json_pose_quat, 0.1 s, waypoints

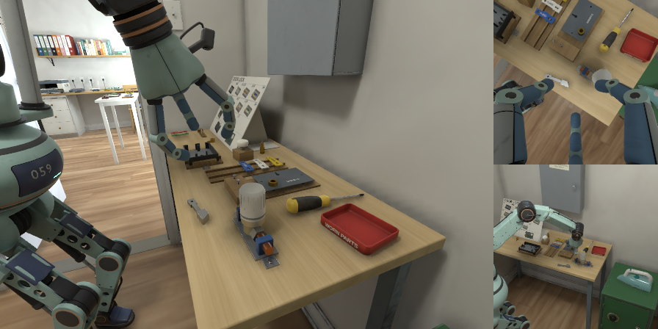R 540 -211 198, 23 35 -91, 43 -87 -23, 71, tips 0 -46 146, 36 21 146, -36 21 146. Camera 622 -576 296, -2 92 -38, 100 1 -3
{"arm": {"position": [0.540, -0.211, 0.198], "rotation": [0.153, -0.955, -0.202, -0.153], "gripper": 0.071, "thumb": [0.000, -0.046, 0.146], "index": [0.036, 0.021, 0.146], "middle": [-0.036, 0.021, 0.146]}}

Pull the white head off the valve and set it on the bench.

{"arm": {"position": [0.564, -0.215, 0.184], "rotation": [0.113, -0.965, -0.219, -0.092], "gripper": 0.049, "thumb": [0.000, -0.031, 0.144], "index": [0.020, 0.012, 0.142], "middle": [-0.020, 0.012, 0.142]}}
